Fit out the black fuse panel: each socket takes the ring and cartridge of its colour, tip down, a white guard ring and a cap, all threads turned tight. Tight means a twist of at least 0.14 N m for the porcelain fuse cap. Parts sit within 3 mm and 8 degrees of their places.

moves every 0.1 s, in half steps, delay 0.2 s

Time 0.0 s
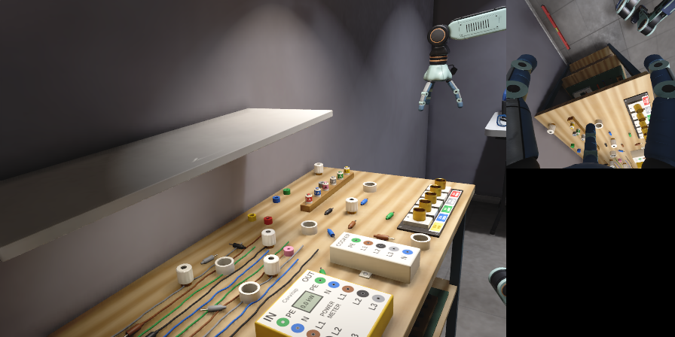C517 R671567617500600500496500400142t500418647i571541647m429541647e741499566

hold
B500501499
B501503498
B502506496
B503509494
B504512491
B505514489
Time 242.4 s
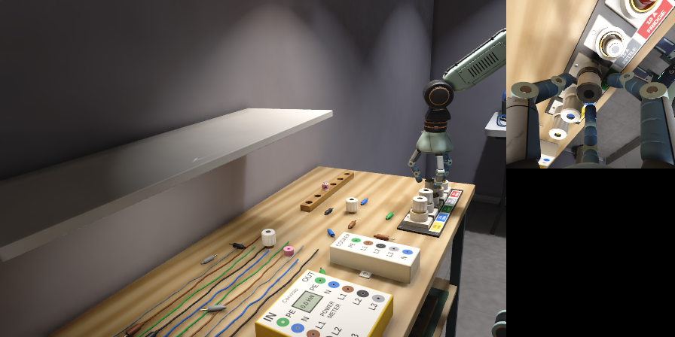C517 R624604517499600500580500439051t500466647i529517646m471517646e694496491

R499500499500508500500t500505500i496498500m504498500
R499500499500508500500t500505500i496498500m504498500
R500500500500508500500t500505500i496498500m504498500
R500500500500508500500t500505500i496498500m504498500
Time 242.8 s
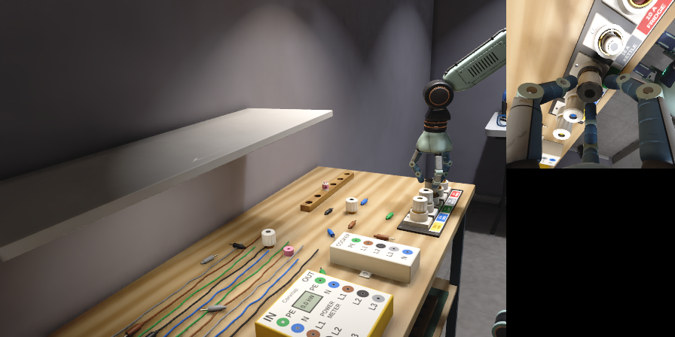C517 R623604517499600500576500435039t500473647i524514646m476514646e694496491

R500500500500516500500t500501500i496498500m504498500
R500500500500550500500i496498500m504497500
R500500500500588500500t500505498i497498498m504497498
R500500500500606500500t500514495i488493494m512492494
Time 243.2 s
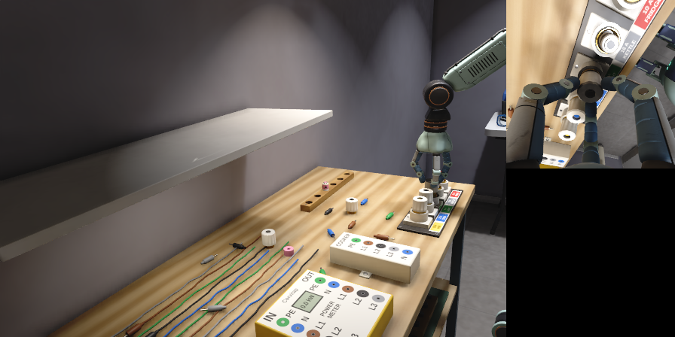C517 R623604517499600500562500421034t500475647i521512647m479513647e694496491

R500502500499610501500t500520491i479489488m521487488
R500500500499610501500t500521490i477487487m523485486
R500498500500610500500
R500498500500610500500m522484486
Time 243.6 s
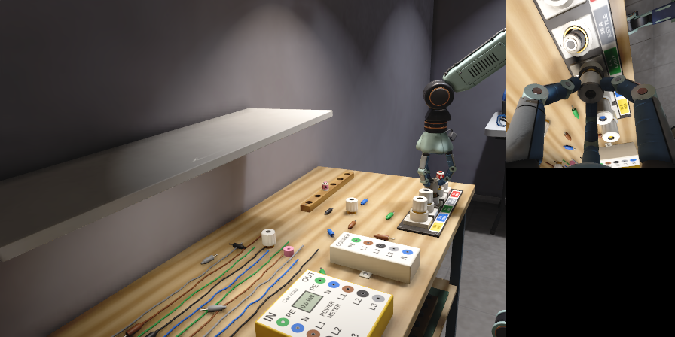C517 R623605517499600500496500400030t500478646i520511646m480513646e694496491

R500498500499610501500t500519491m522484487
R500498500499610501500i477488487
R500498500499610501500
R501498501499610501500
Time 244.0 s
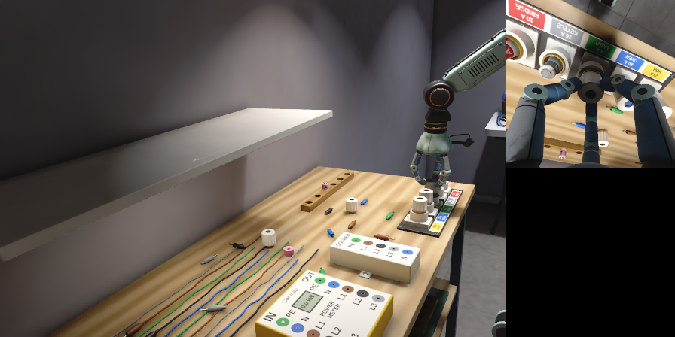C517 R623605516499600501417500444030t500478646i519511646m480513646e694496491

R501498501499610501500
R501498501500610500500
R500498503499610499500
R501498501499610501500m521483487
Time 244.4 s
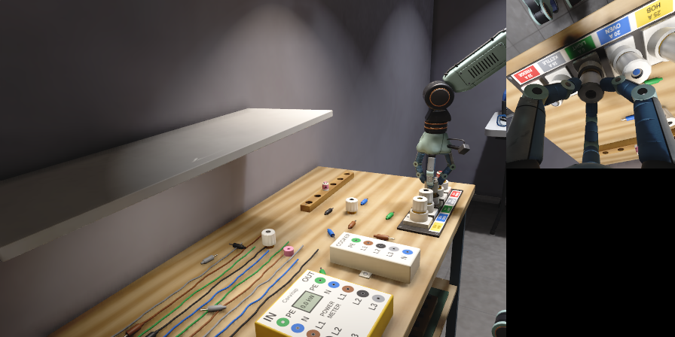C517 R623605516500600501403500523030t500478646i520511646m480513646e694496491

R501498501499610501500
R501498501499610501500
R501498501500612500500
R503498503500610500500
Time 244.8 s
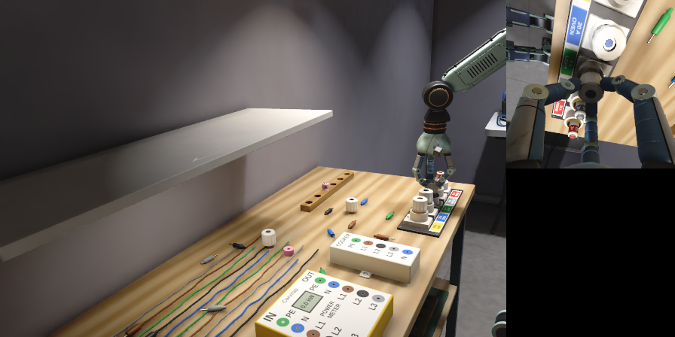C517 R623605516500600500451500587029t500478646i520511646m480513646e693496491

R503498503500610500500
R503498500500610500500
R503498500499612501500
R503498500499610501500
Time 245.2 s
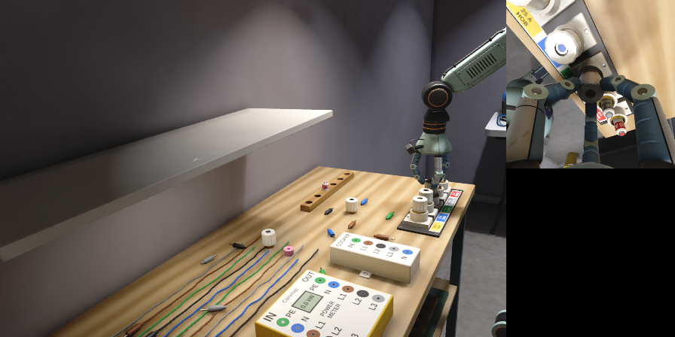C517 R623605517500600500532500595029t500477646i520511646m480512646e693496492

R503498500500610500500
R503498500500610500500
R503498500500606500500
R503498500500586500500
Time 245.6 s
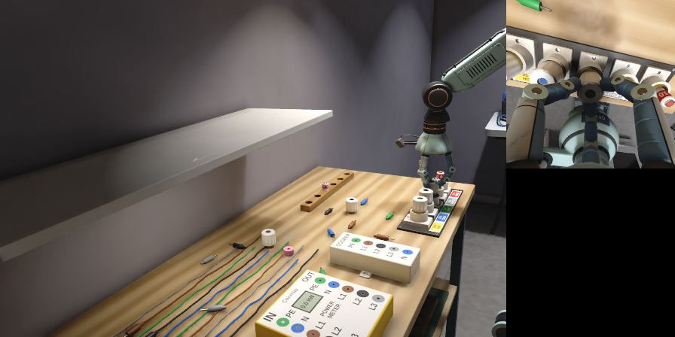C517 R623605517500600500587500550029t500477646i519511646m480512646e693496492

R501498499500558500500
R501498499500532500500
hold
hold
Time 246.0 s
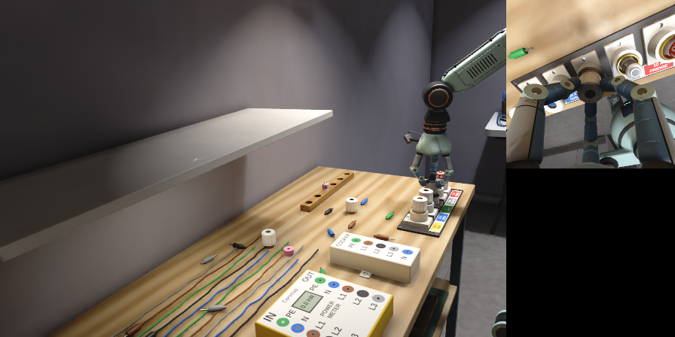C517 R623605517500600500600500494029t500477646i519511646m480512646e693496491

R501498499500496500500t500515494i483492492m516487491
R501498499500494500500t500505498i494497498m506496498
R501498499500492500500t500499500i501500500m499501500
R501498499500484500500t500497500i503501500m498502500
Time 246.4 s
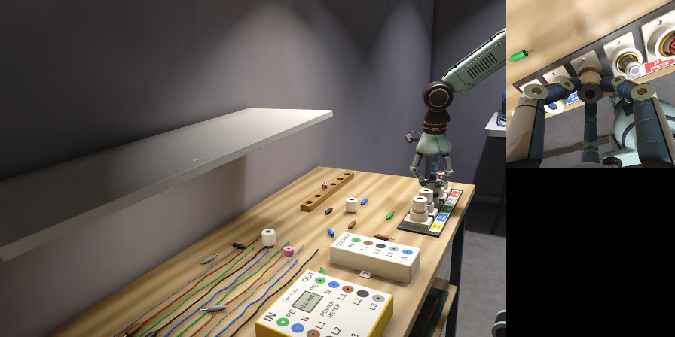C517 R623605517500600500600500496030t500476647i519511646m479512646e693496491

R501500499500446500500t500496500i504502500m496503500
R500500500500406500500
R500500500501390499500m498501500
R500500500501386499500
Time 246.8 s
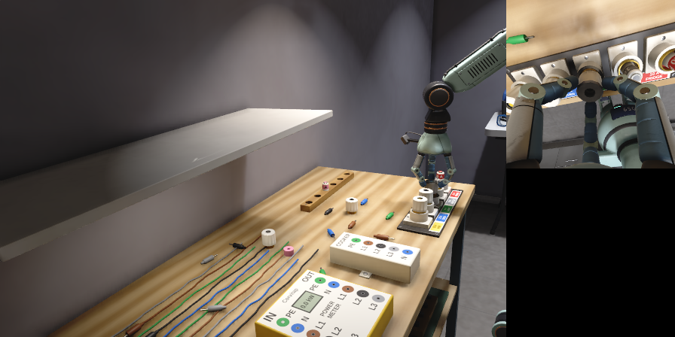C517 R623605516500600500597501525038t500472647i523513646m477514646e694496491

R499500499500384500500t500499500i501501500m499500500
R500500500500386500500i502501500
R500500500500386500500
R500500500500384500500
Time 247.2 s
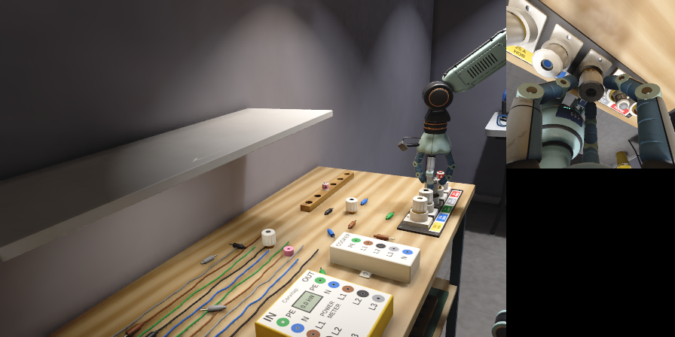C517 R623605516500600500534500594042t500471647i524514646m475514646e693496491

R500500500500386500500
R500500500500384500500
R500500500503386500500
R499500501503384500500
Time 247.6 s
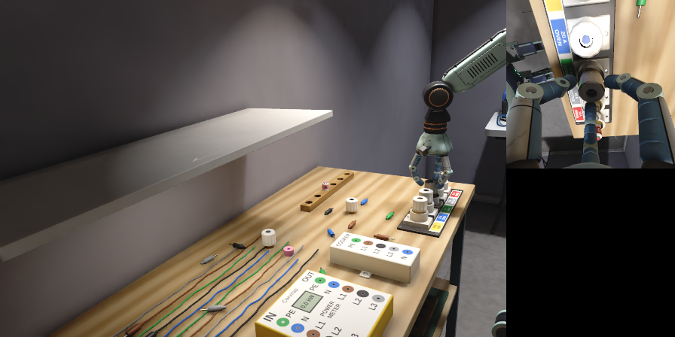C517 R623605516500600500450500587043t500471647i526515646m475514646e693496491

R500500500500386500500
R500500500500384500500
R500500500501384499500
R500500500501386499500
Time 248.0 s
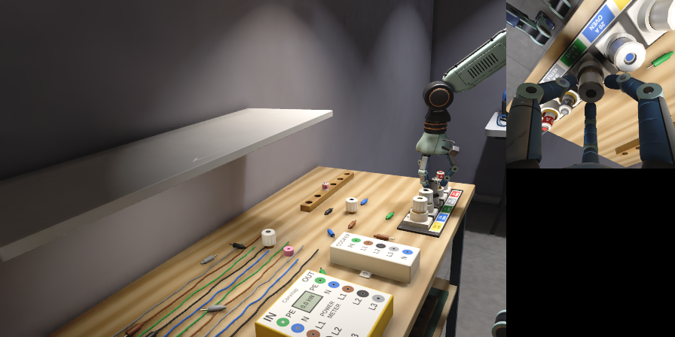C517 R623605516499600500401499517043t500471647i526515646m475514646e694496491

R500500500501384499500
R500500500500384500500
R500500500500386500500
R500500500501384499500
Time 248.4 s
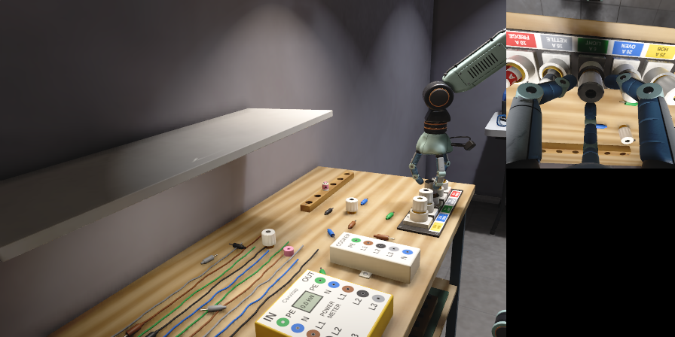C517 R623605516499600500423500436043t500471647i526515646m475514646e694496491

R500500500501384499500
R500500500500384500500
R500500500500384500500
R500500500501384501500
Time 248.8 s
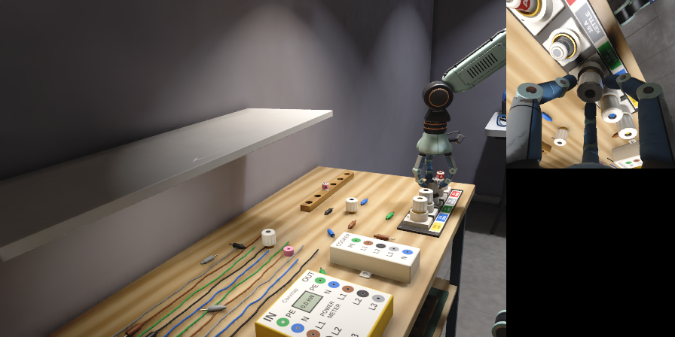C517 R623605516500600500499500400043t500471647i526515646m475514646e693496491

R500500500501384501500
R500500500501394499500
R500500500501432499500
R500500500500476500500
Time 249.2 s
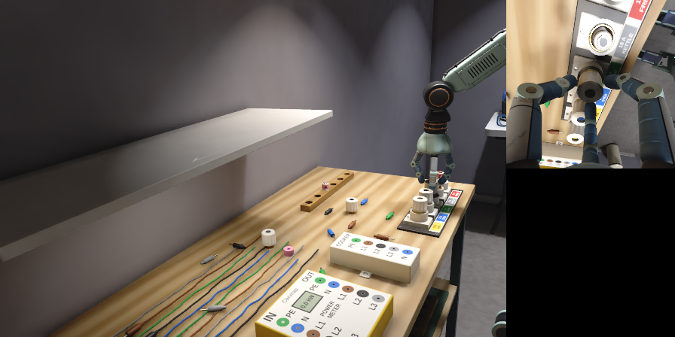C517 R623605516500600500575500434043t500471647i526515646m475514646e693496491

hold
hold
R500500500500504500500t500506499i496498500m504498500
R500500500500508500500
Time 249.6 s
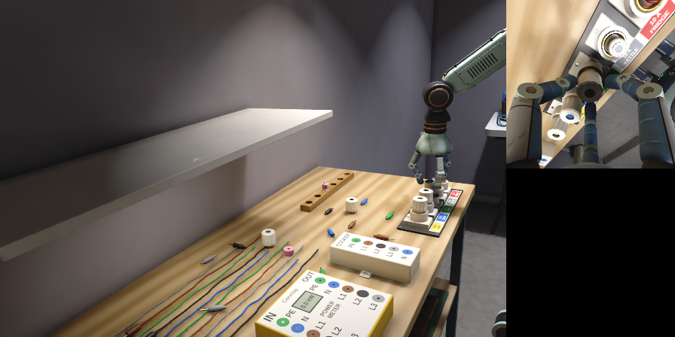C517 R623605516500600500582500442043t500471647i526515646m475514646e693496491

R500500500500508500500t500506500m504498500
R500500500500514500500t500499500i496498500m504498500
R500500500500550500500t500499500m501499500
R500500500500590500500t500502499i499500500
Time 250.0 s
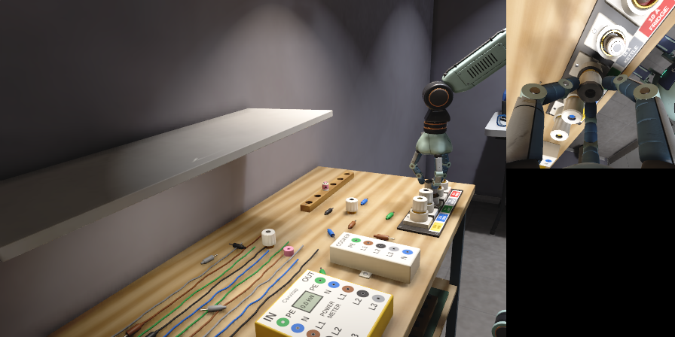C517 R623605517500600500578500438035t500475647i522513646m478513647e693496491

R500500500499606501500t500510497i491495496m509494496
R500500500499610501500t500517493i483490491m519489490
R500500500500612500500t500520491i476487486m524486486
R500500500500610500500
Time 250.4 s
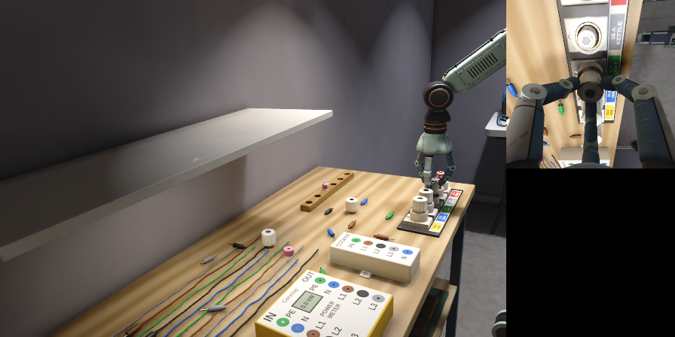C517 R623605517499600500514500401031t500477646i520511646m480512646e694496491

R501498499500610500500
R501498499497610500500
R500498500497610500500
R500498500500610500500
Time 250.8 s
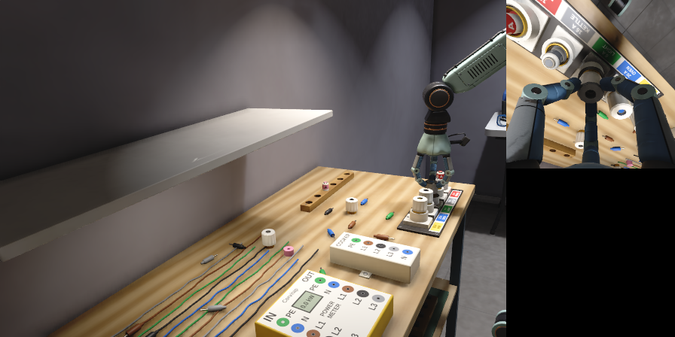C517 R623606516500600500436500423029t500477646i520511646m480512646e693496491

R500498500500610500500
R500498500499608501500
R500498500499610501500
R500498500499610501500
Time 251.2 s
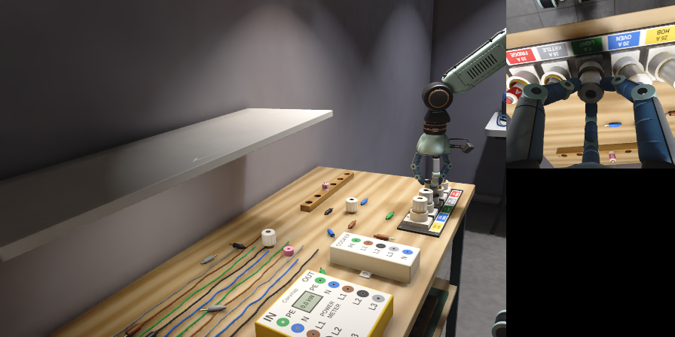C517 R623606516500600500400500495029t500478646i520511646m480512646e693496492

R500498500500608500500
R501498501500610500500
R501498501499610501500
R501498501499608501500
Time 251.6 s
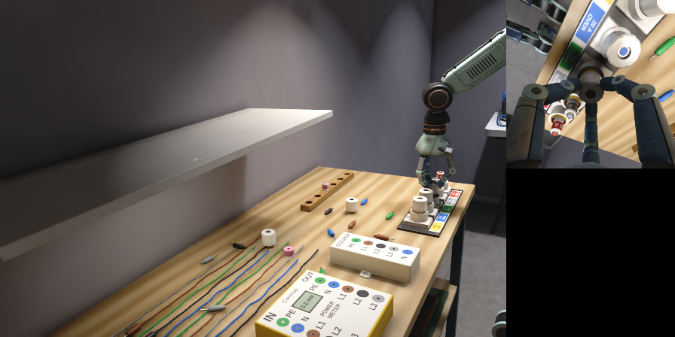C517 R623606516500600500429500571029t500478646i520511646m481512646e693496492

R501498501500610500500i477489487
R501498499500610500500
R501498499499610501500
R503498500499610501500
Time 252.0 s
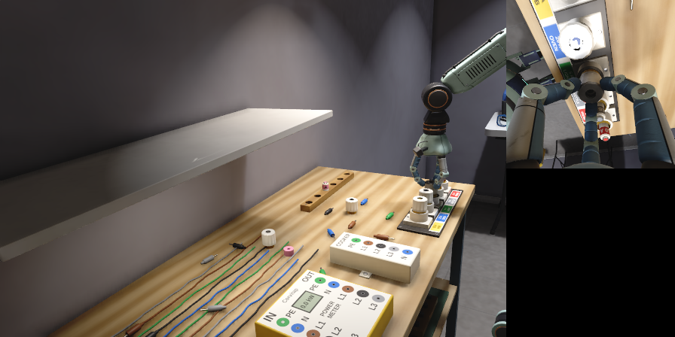C517 R623606516500600500503500600029t500478646i520511646m481513646e693497492

R503498500500610500500
R501498499500610500500
R501498499500610500500
R503498500500608500500
